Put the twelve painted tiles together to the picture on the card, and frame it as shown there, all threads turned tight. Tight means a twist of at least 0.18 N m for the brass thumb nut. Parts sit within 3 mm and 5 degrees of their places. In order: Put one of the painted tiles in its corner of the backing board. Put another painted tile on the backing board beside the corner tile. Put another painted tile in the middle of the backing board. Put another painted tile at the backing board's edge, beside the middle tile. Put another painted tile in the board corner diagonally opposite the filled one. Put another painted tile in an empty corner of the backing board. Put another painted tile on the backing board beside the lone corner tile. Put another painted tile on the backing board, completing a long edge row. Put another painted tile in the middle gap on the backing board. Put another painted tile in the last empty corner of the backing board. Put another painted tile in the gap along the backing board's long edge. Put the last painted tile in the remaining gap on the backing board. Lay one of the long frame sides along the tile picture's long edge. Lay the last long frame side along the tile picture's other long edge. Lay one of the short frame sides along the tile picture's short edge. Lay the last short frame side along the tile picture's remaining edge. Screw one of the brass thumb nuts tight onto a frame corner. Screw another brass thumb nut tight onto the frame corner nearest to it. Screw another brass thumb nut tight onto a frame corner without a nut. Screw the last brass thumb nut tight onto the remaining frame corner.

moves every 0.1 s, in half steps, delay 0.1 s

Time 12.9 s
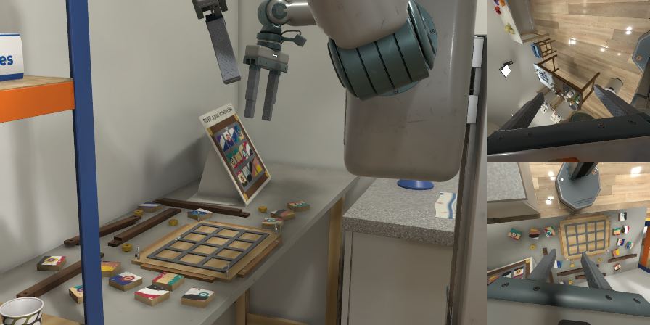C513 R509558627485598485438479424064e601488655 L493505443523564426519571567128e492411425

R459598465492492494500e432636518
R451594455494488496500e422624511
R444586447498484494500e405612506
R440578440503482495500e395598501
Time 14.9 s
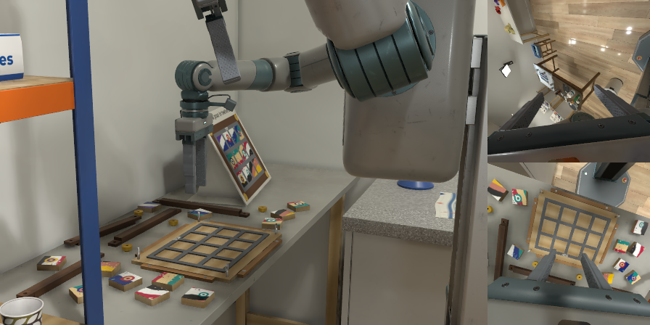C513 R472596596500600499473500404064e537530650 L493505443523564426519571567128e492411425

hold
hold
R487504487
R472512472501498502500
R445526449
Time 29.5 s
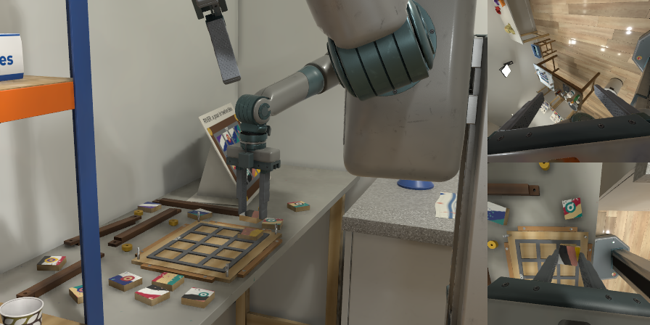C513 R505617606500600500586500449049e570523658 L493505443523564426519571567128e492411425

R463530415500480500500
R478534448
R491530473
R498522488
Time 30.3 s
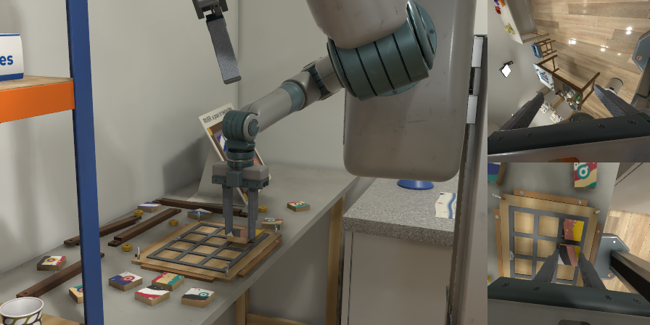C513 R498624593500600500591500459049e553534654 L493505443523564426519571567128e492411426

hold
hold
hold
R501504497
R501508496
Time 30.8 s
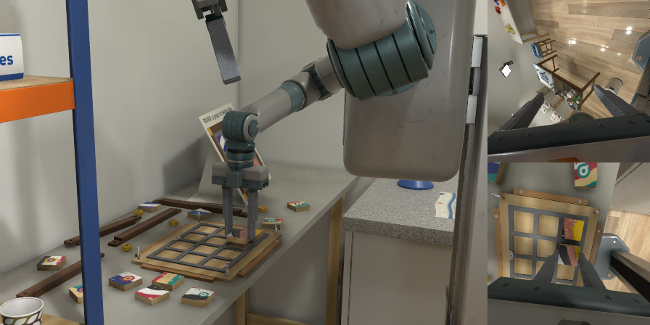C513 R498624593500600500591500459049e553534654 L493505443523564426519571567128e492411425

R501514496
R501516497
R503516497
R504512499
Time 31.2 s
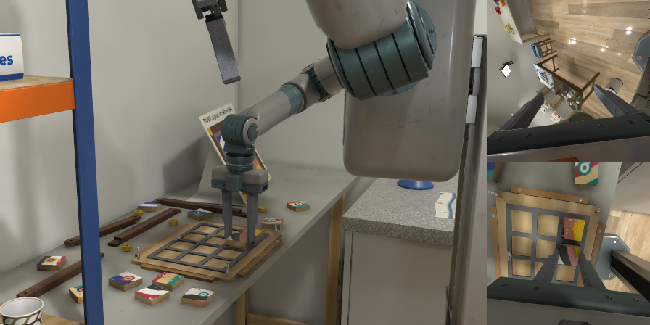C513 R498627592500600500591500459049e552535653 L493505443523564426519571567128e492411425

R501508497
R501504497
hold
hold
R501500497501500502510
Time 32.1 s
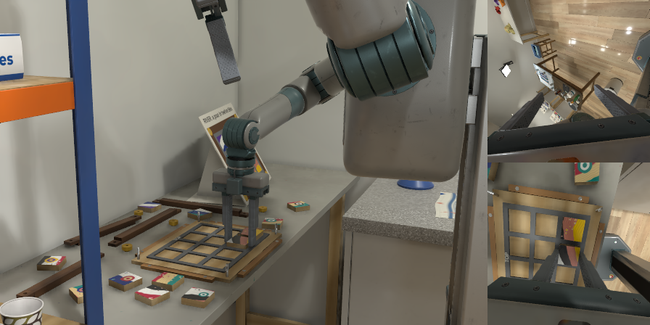C513 R499628592500600500591500459052e553536653 L493505443523564426519571567128e492411426

R529440554500494500500
R548454592500490500500
R563472618500486500500
R572484632500482500512
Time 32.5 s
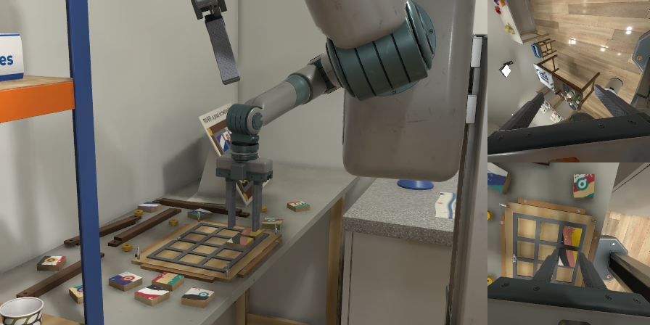C513 R502620599500600500592500461052e560528656 L493505443523564426519571567128e492411426

R574492638500482500500
R570498635500482500500
R565506626502484499500
R555516602502486499500
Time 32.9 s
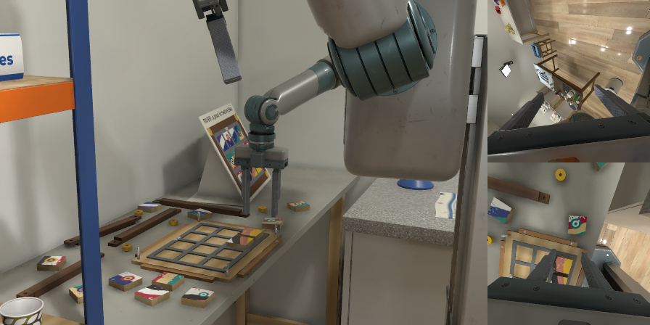C513 R511618618500600499595500469064e581518659 L494505443523564426519571567128e492411425

R539524571
R524528540
R513524519
R504516507
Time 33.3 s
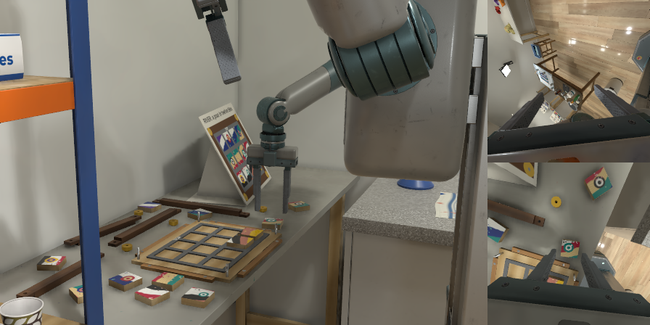C513 R519622634500600500597500476064e590514659 L493505443523564426519571567128e492411425

R502508499
R501504497
hold
hold
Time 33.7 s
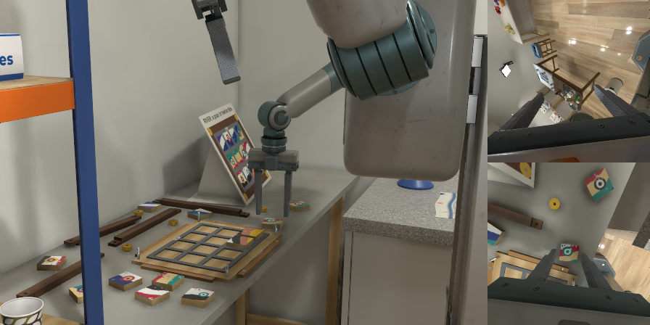C513 R520624635500600500597500477064e590514659 L493505443523564426519571567128e492411425

hold
R501512497
R503524495
R503530495
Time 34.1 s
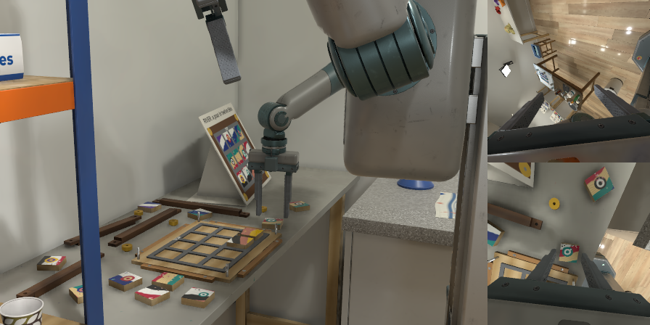C513 R520626635500600500597500476064e590514659 L493505443523564426519571567128e492411425

R503528495
R501518497
R501510497500500500460
R501502497500500500460
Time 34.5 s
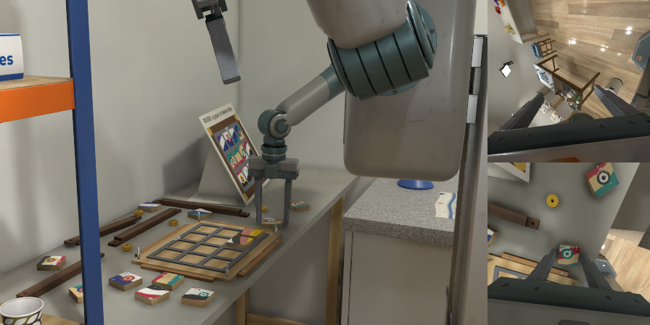C513 R520630635500600500597500476064e588516659 L493505443523564426519571567128e492411425

R501500497500500500460
R501498497500500500490
R501496497500500500490
R501478497500500500490
R498454494500504500500
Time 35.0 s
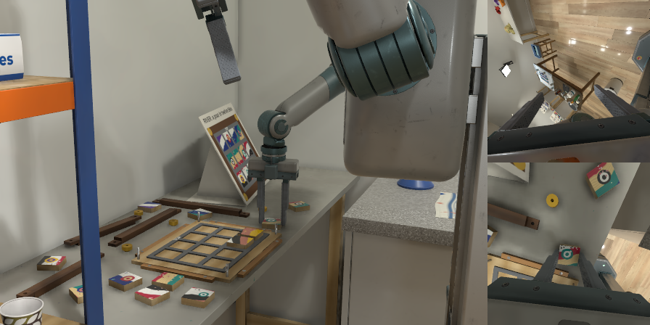C513 R520630635500600500597500476049e587517659 L493505443523564426519571567128e492411425

R482430479500526500500
R463420458500554500500
R441434437500582500500
R428458425500602500500e423530503
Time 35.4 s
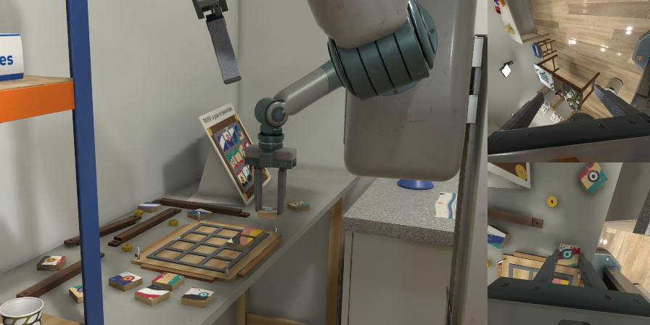C513 R517620631500600500592500460049e588515659 L494505443523564426519571567128e492411425

R420478417500612500500e403538501
R415490415500618500500e395552495
R413494411500622500500e396574486
R411496405500628500500e400608472
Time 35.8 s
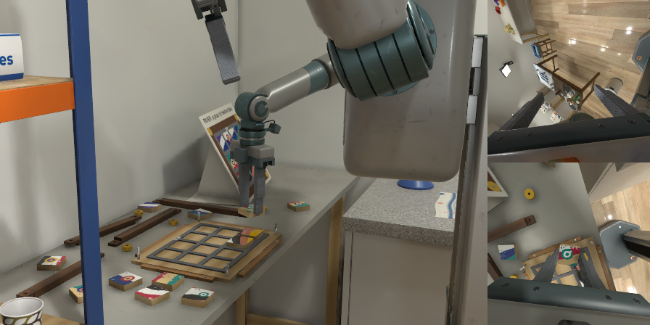C513 R504617619500600500553500415049e575520659 L493505443523564426519571567128e492411425

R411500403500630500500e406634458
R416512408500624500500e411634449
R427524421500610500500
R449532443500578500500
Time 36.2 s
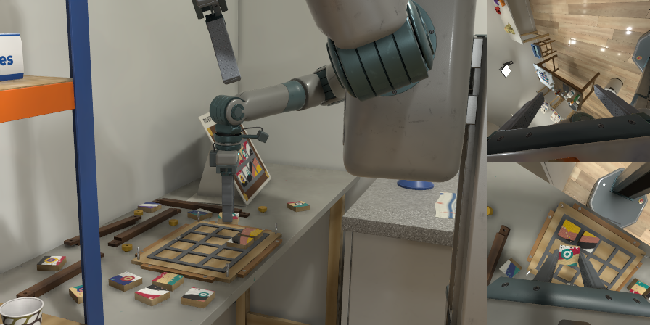C513 R491617606500600500495500400049e560538654 L493505443523564426519571567128e492411425

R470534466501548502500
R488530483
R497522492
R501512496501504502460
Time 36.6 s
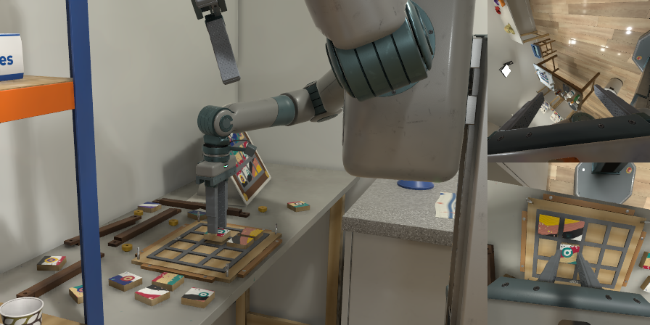C513 R484623599500600500460500408039e553548649 L493505443523564426519571567128e492411425

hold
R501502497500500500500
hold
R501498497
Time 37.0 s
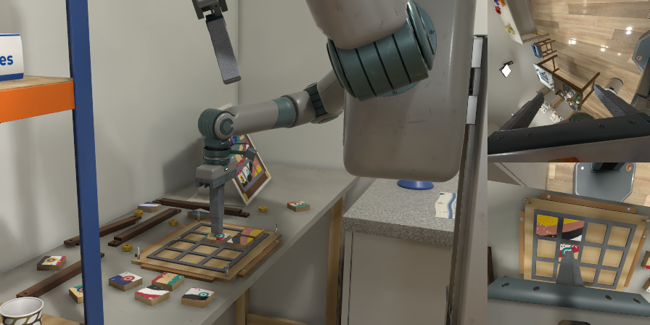C513 R484624599500600500459500409000e553549648 L493505443523564426519571567128e492411425

hold
R501490497500500500540
R501480497500500500540
R501470497501500502540
R501468497501500502531
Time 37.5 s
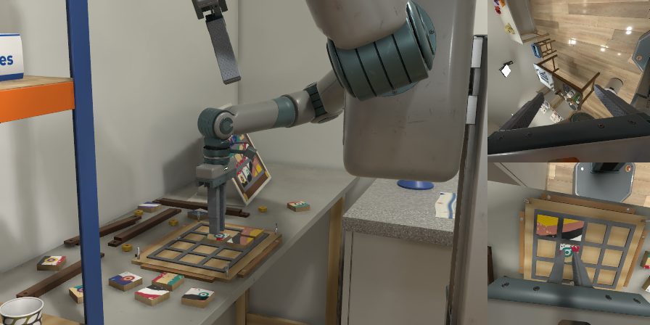C513 R484623599500600500459500409034e553549648 L493505443523564426519571567128e492411425

R501476497
R501490497501500502500
R501500497
R502504499
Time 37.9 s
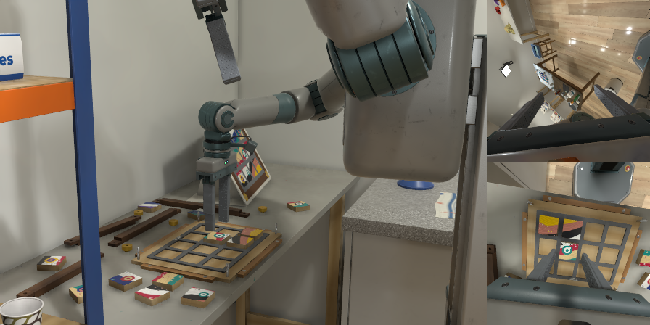C513 R484620599499600500459500409065e553547649 L493505443523564426519571567128e492411425

hold
hold
hold
R501498497
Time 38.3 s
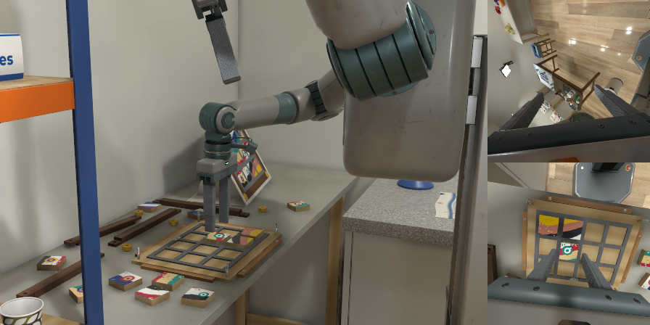C513 R484620599499600500460500409065e553548649 L493505443523564426519571567128e492411425

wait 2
R501516497
R501534497
R501542497
R501540497
R501526497
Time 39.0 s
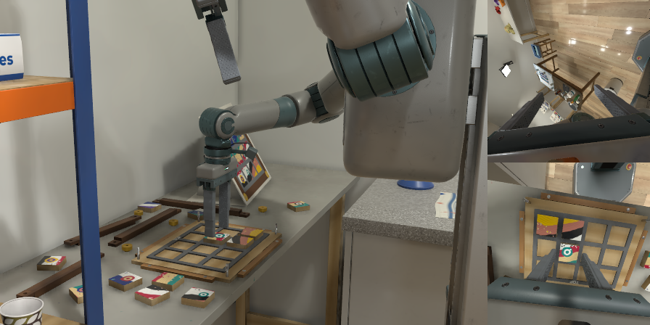C513 R484625599499600500459500409065e554549648 L493505443523564426519571567128e492411425

hold
hold
R501500497
hold
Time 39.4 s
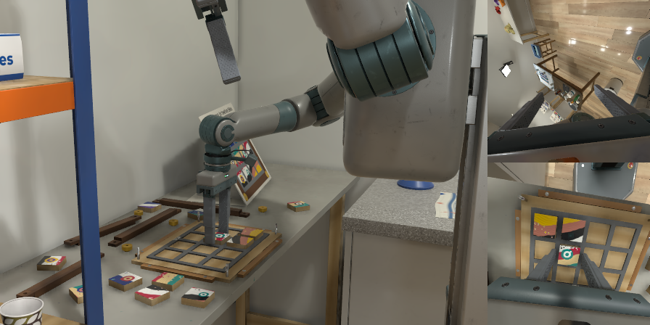C513 R484628599499600500460500409065e554551648 L493505443523564426519571567128e492411425

R501498497500502500460
R501498497500502500460
R501498497500500500460
R501498497500500500490
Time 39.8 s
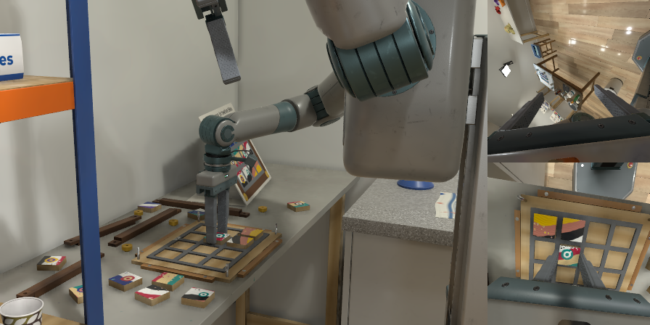C513 R484628599499600500459500409049e554551648 L493505443523564426519571567128e492411425

R501486497500500500490
R501466497500500500490
R501450497
R501446497
R501464497499498498500
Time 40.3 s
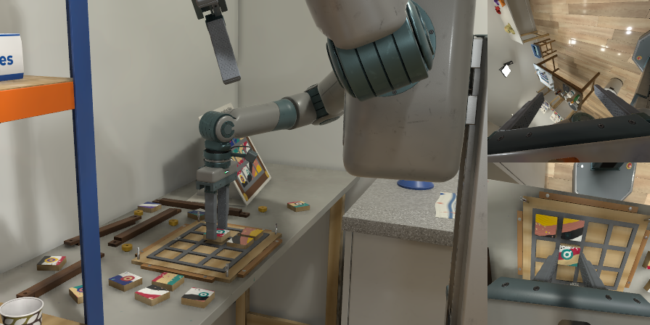C513 R484625599499600500459500409049e554550648 L493505443523564426519571567128e492411425

R501492497
R503514497
R503520497
R501518497
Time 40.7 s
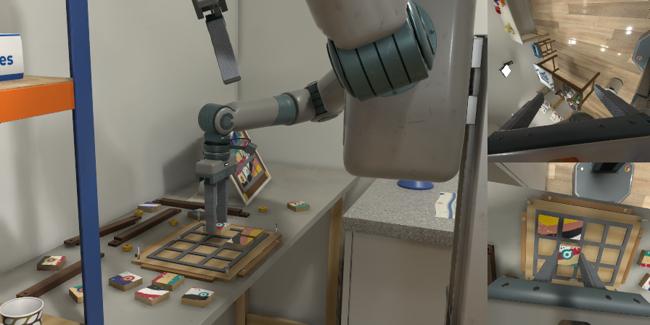C513 R484621599499600500460500409049e553548648 L493505443523564426519571567128e492411425

R501510497
hold
hold
hold
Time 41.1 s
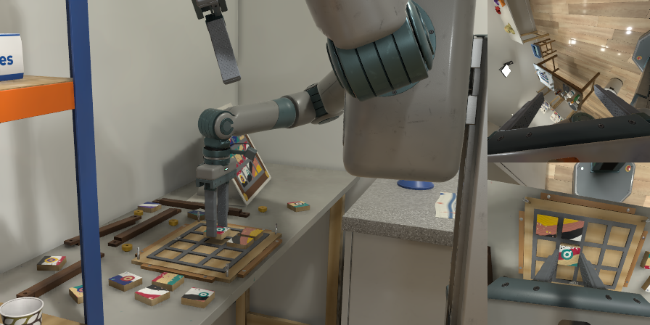C513 R484624599500600500460500408049e553550648 L493505443523564426519571567128e492411425

R501504497
R502510499502502499500
R504514499
R501516497
R501514497500500500500
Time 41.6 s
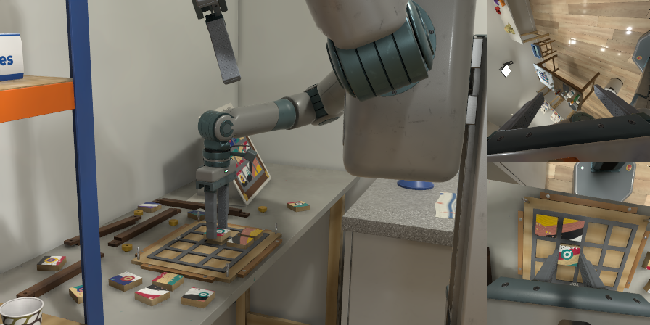C513 R484626599500600500459500409049e553550648 L493505443523564426519571567128e492411425

R501512497
R502508499
hold
hold
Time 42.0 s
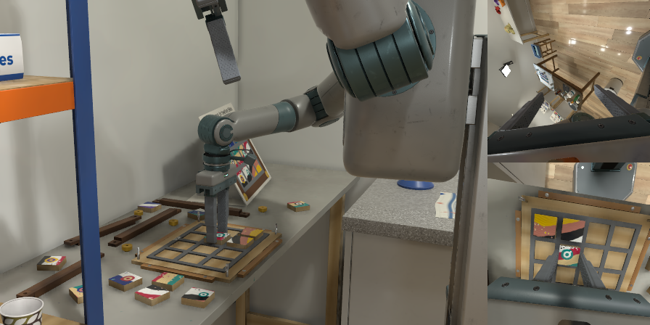C513 R484628599500600500459500409049e553551647 L493505443523564426519571567128e492411425

hold
hold
R501500497500500500510
R501500497500500500503
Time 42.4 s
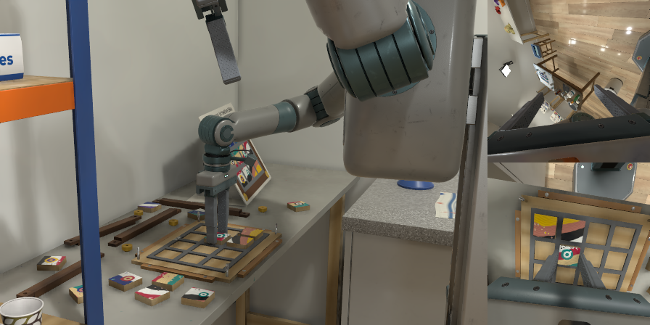C513 R484628599500600500459500409049e554551647 L493505443523564426519571567128e492411425

R501494497
R501472497
R499448504502506499500
R491440535502538499500
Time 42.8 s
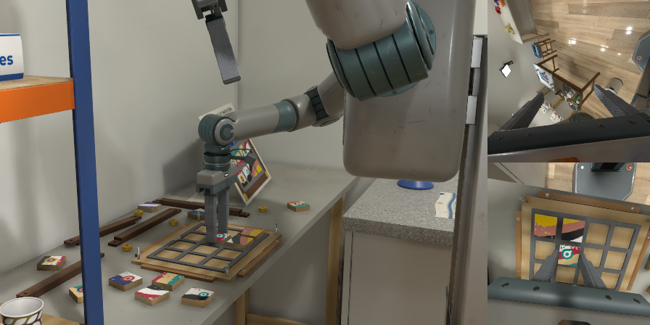C513 R484627599500600500459500409052e554551647 L493505443523564426519571567128e492411425

R482446571500574500500e512466517
R472462604500608500500e521468518
R467478627500628500512e520474515
R465490634500638500500
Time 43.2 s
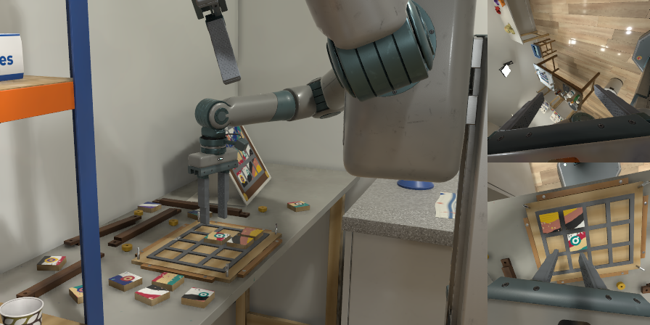C513 R481619610500600500427500432052e555546650 L493505443523564426519571567128e492411425

R463496641500642500500
R463496641500644500500
R464498639503642501500
R465502630503634501500
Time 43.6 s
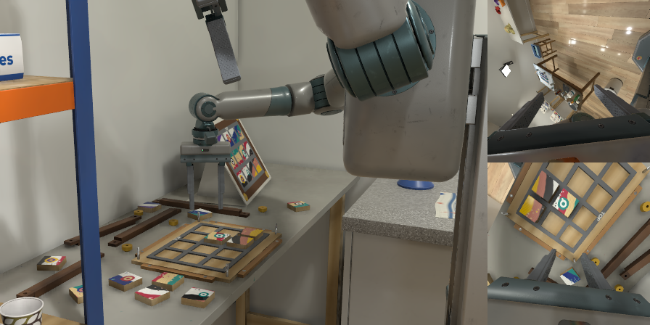C513 R475618633501600499400501503064e557544651 L493505443523564426519571567128e492411425

R469510616503620501500
R479520587503590501500
R487528555503560501500
R494528527
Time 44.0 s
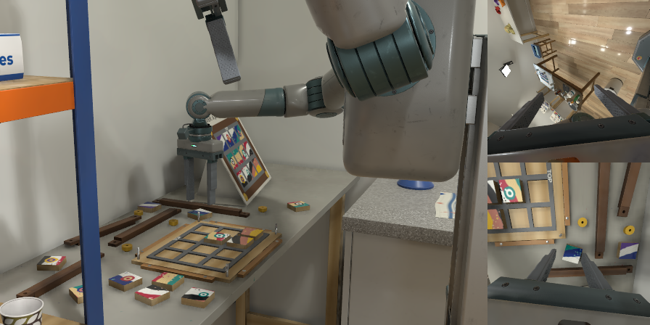C513 R470621651501600499421501561064e555546650 L493505443523564426519571567128e492411425

R497520511503514501500
R499512503
R499506498
R501502497
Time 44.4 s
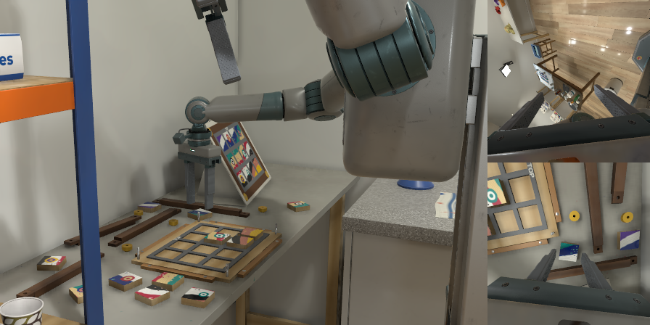C513 R469624653500600500427500568064e554548649 L493505443523564426519571567128e492411425

hold
hold
hold
R501512497e493500498
R501524497
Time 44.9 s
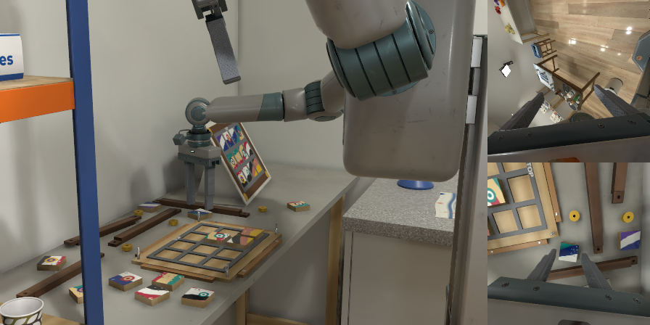C513 R469625653500600500427500568064e554548649 L493505443523564426519571567128e492411425

R501530497
R501528497
R503518497
R503508497500500500460
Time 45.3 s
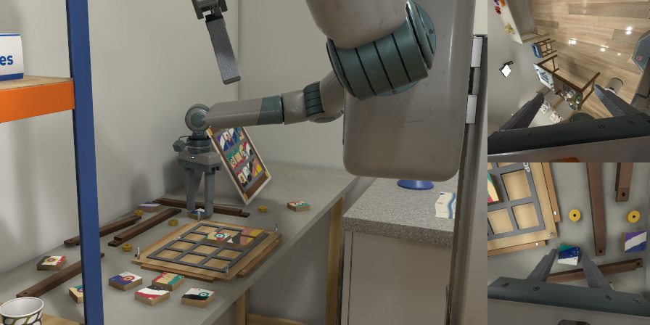C513 R469630653500600500427500568064e554549648 L493505443523564426519571567128e492411425

R501502497500500500460
R501498497500500500460
R501498497500500500490
R501494497500500500490
R501476497500500500490
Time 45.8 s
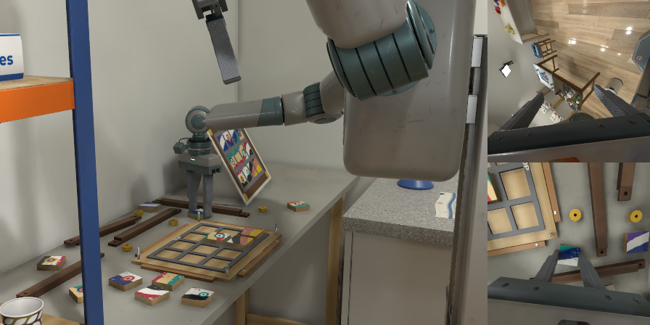C513 R470630653500600500427500568049e554549648 L493505443523564426519571567128e492411425

R500454494500494500500
R501430472500470500500
R502418442500436500500
R504432410500402500500
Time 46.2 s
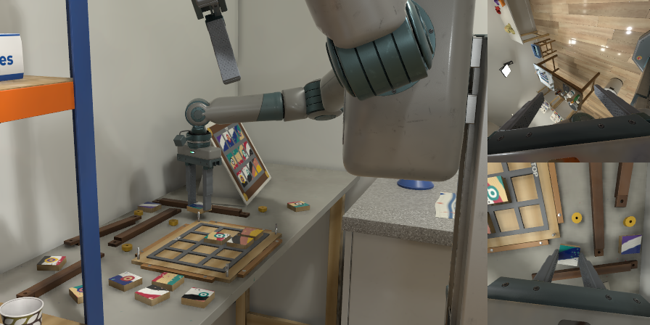C513 R469625652500600500424500565049e554547649 L493505443523564426519571567128e492411425

R502456387500376500500
R504480374499360498500
R502492368499354498500e470502493
R502496368499350498500
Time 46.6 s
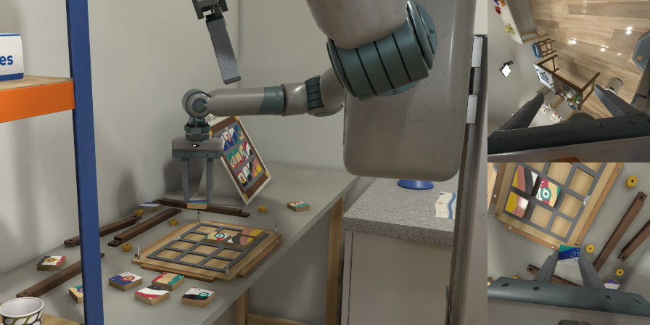C513 R470617634500600500400500500049e554545650 L493505443523564426519571567128e492411425

R502498368500352500500
R504506374498358501500
R504516385497372499500
R503528415499406498500
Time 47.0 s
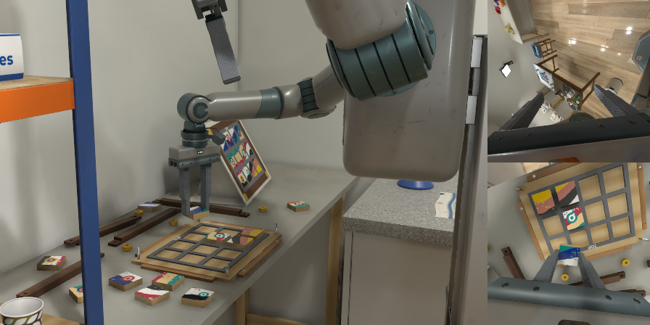C513 R470617614500600501430500428049e548546648 L493505443523564426519571567128e492411425

R502536444500440500500
R501532472500470500500
R502524487
R503514495
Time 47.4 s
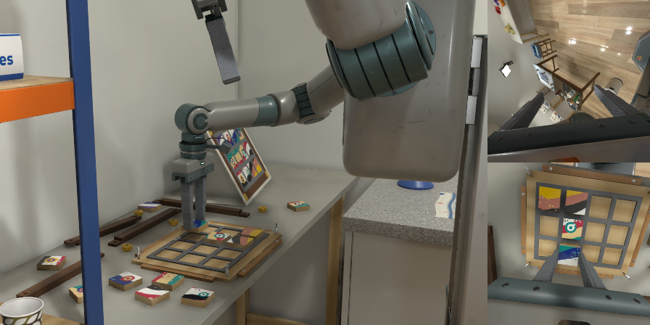C513 R470623606500600500458500409049e544549646 L493505443523564426519571567128e492411425

hold
R501502497
R501500497
hold
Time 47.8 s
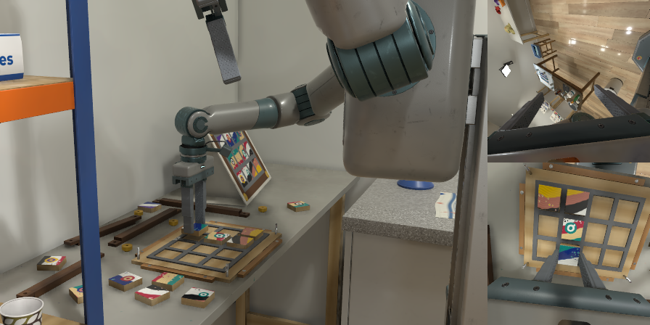C513 R470624605500600500459500409049e544550645 L493505443523564426519571567128e492411425

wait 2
R501502497
R499508498
R499514498
R499516498
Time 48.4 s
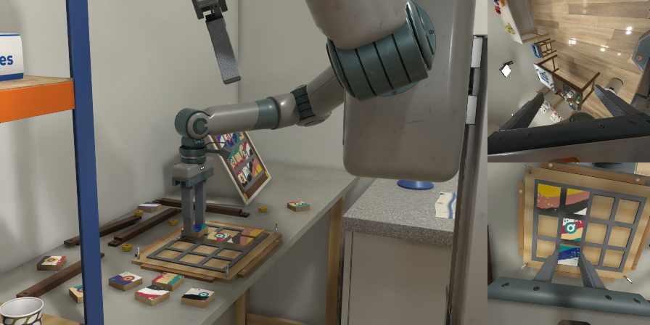C513 R470625605500600500459500409049e544551645 L493505443523564426519571567128e492411425

R501516497
R501512497
hold
R501502497
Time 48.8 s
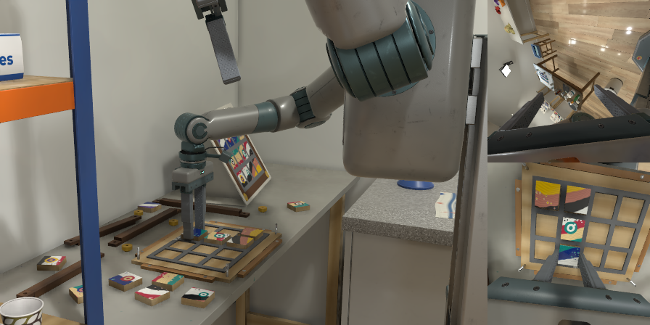C513 R470628605500600500459500409049e544552644 L493505443523564426519571567128e492411425

hold
hold
R501500497500500500510
R501500497500500500503
R501496497
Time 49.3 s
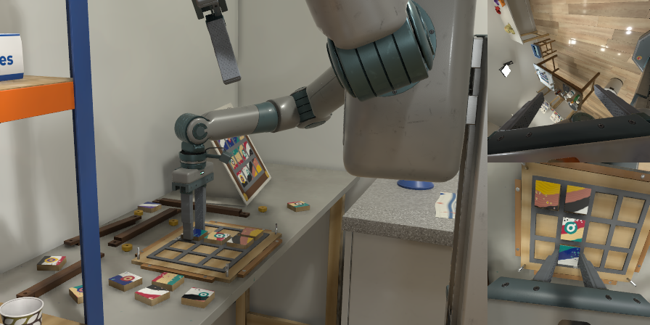C513 R470628605500600500459500409059e544552644 L493505443523564426519571567128e492411425

R501474497
R499450503
R482440534501500502500
R460444570501502504500e490462514
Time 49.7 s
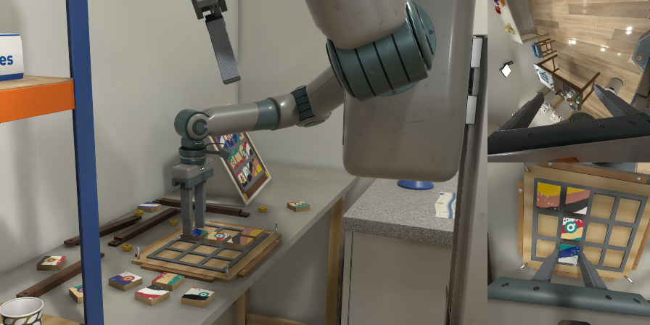C513 R469624606500600500459500409052e544551645 L493505443523564426519571567128e492411425

R439462603502502506500e485464511
R427476621502502506506
R420490632504504505500
R419494637504504507500
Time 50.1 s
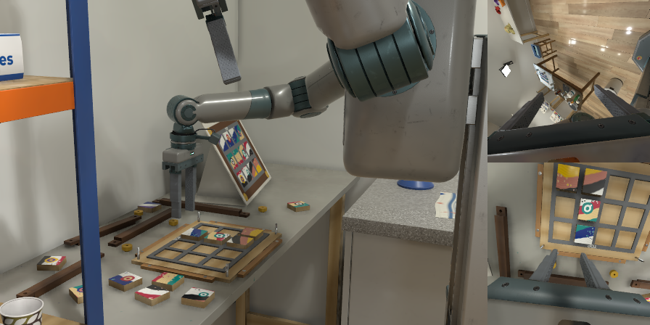C513 R460619622498600501458500409058e543545647 L493505443523564426519571567128e492411425

R417494637504504507500
R420496639504504507500
R420496639504504507500
R419498637505504509500
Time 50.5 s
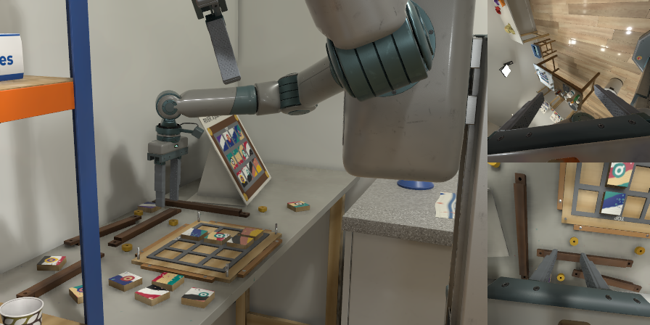C513 R447618644495600502456499410058e536543645 L493505443523564426519571567128e492411425

R425504628
R433510615506502506500
R452520584506502504500
R472526554
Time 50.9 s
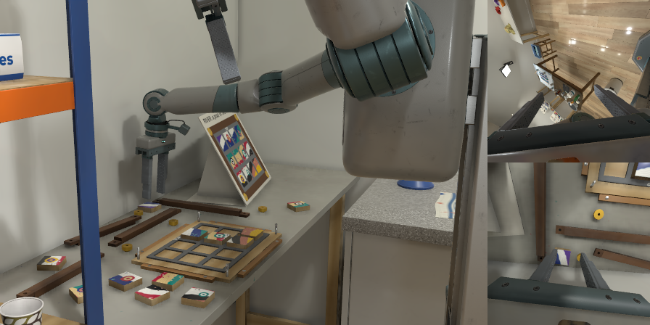C513 R435620664492600502455499411058e523542640 L493505443523564426519571567128e493411425

R488526527
R496520512
R499512503
R499506498503500501500
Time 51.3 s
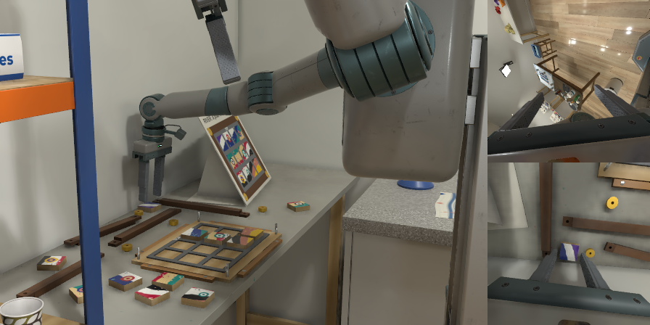C513 R432623669491600504454499411058e516542635 L493505443523564426519571567128e493411425

R501502497
hold
hold
R503498497
hold
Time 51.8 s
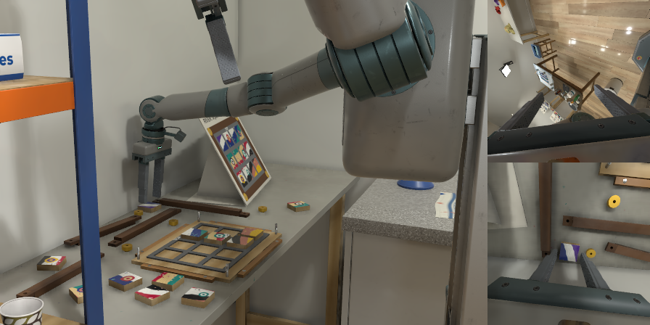C513 R432625669491599505454500411058e516542635 L493505443523564426519571567128e493411425

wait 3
R503496497
hold
hold
R503508495
R501522496
R499528496
